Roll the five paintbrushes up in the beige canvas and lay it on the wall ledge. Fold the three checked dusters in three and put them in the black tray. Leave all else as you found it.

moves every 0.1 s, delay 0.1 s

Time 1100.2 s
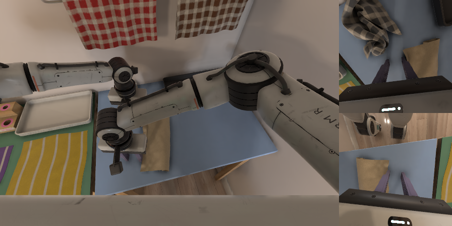C556 R466643293500600502400500505039e536549298 L463643336500600498600500493044e406549296 E500556

hold
hold
hold
hold
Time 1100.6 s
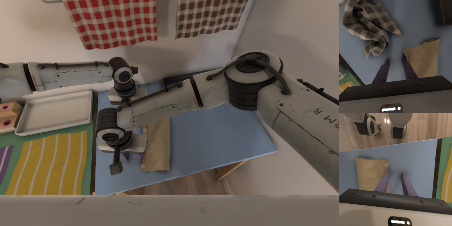C556 R466643293500600502400500505039e536549298 L463643336500600498600500493044e406549296 E500556

hold
hold
R500498500 L500498500
R500496500e500494501 L499495500500500500497
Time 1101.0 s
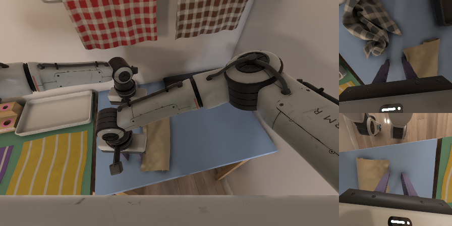C556 R466643293500600502400500505039e536549298 L463643336500600498600500493044e406549296 E500556

R499491501 L499491501
R500487501 L499487500
R502485501 L496484499
R504484503500500500497 L492484498501500500509
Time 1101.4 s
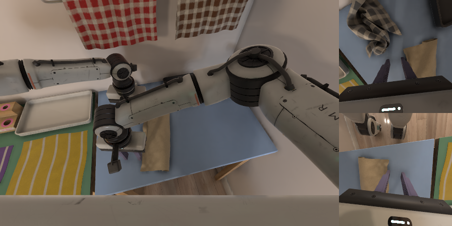C556 R466639293500600502400500505039e536546298 L463639336500600498600500493041e405547296 E500556

R508487506499500500500 L487486496
R513491509499500500494 L482488494501500500519
R516494511 L478491491501500500500e477490487
R518495511499500500490 L476492490501499500510
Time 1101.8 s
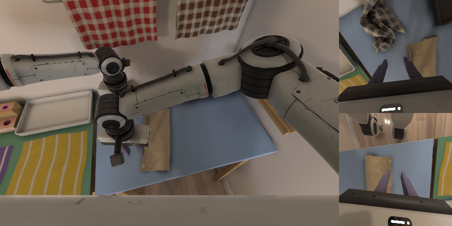C556 R469633296500600501400500505039e541542300 L457632335500600499600500493060e399544293 E500556

R518496513 L477493491501499500500
R518497514 L480495492501500500500
R517499515e516495502 L486497495
R517500517499500500496e515495502 L491498497
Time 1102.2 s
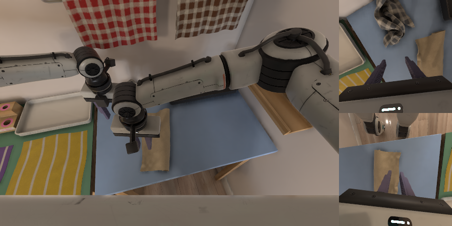C556 R477631301499600500400499505029e549541302 L447629331500600502600500494070e389541286 E500556

R517502518
R516502518 L499500499500500500500
R513501517
R511503514
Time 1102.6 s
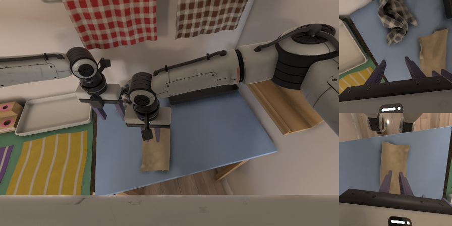C556 R485632309499600499400499505025e556540302 L445629330500600502600500494070e387540285 E500556

R508504510
R505505506
R502505503
R501504501
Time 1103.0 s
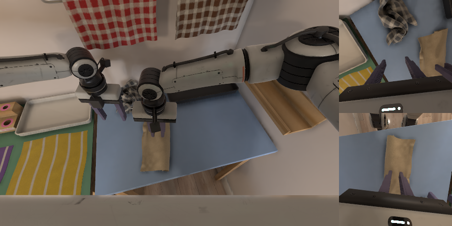C556 R489633313499600499400499505025e559541302 L445629330500600502600500494070e387540285 E500556

R500503500
hold
hold
hold
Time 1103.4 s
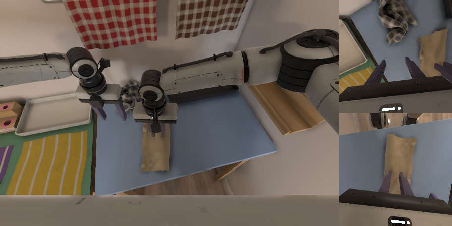C556 R489635314499600500400499505025e559542302 L445629330500600502600500494070e387540285 E500556

hold
hold
hold
hold
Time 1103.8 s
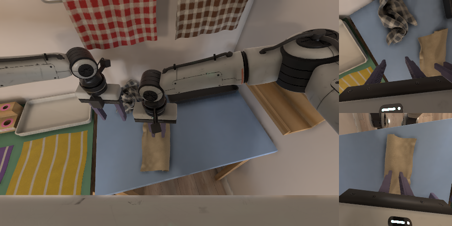C556 R489635314499600500400499505025e559542302 L445629330500600502600500494070e387540285 E500556

R500501500
hold
hold
hold
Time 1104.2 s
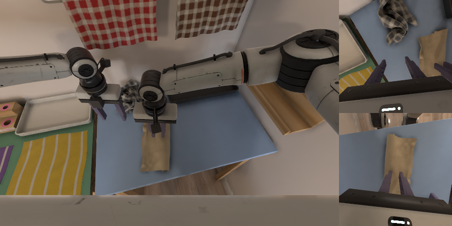C556 R489635314499600500400499505025e559542302 L445629330500600502600500494070e387540285 E500556

hold
hold
hold
hold
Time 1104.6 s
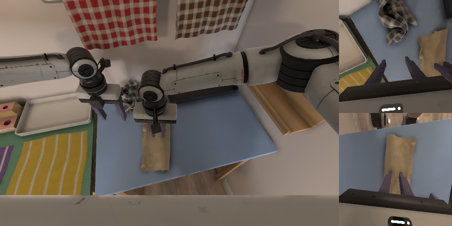C556 R489635314499600500400499505025e559542302 L445629330500600502600500494070e387540285 E500556

hold
hold
hold
hold
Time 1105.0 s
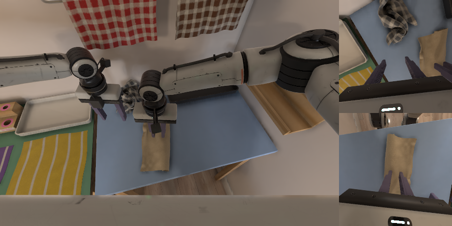C556 R489635314499600500400499505025e559542302 L445629330500600502600500494070e387540285 E500556

hold
hold
hold
hold
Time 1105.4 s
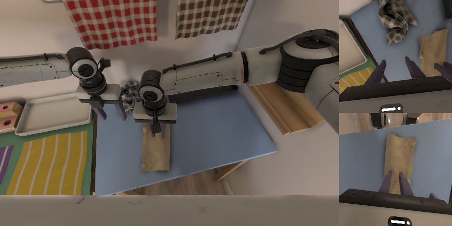C556 R489635314499600500400499505025e559542302 L445629330500600502600500494070e387540285 E500556

hold
hold
R500502500
R500504500
R500504499
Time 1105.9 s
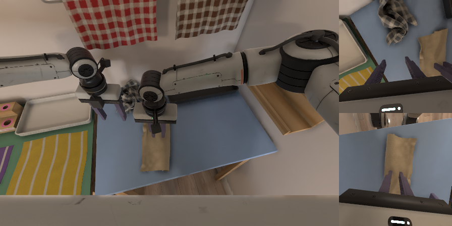C556 R489636314499600500400499505025e559542302 L445629330500600502600500494070e387540285 E500556

R500504499
R500504500
R500504500
R500503500
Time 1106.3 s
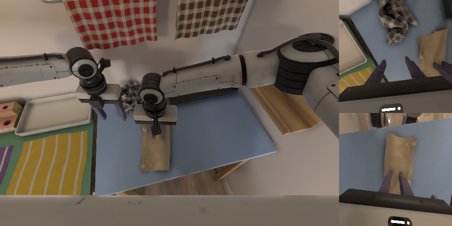C556 R489637314499600499400499505025e559543302 L445629330500600502600500494070e387540285 E500556

R500503500
hold
hold
hold
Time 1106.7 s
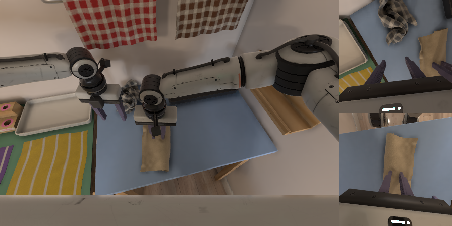C556 R489638313499600500400499505025e558544302 L445629330500600502600500494070e387540285 E500556

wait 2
R501500500500500500497
R504500500
R505500500
R505500500
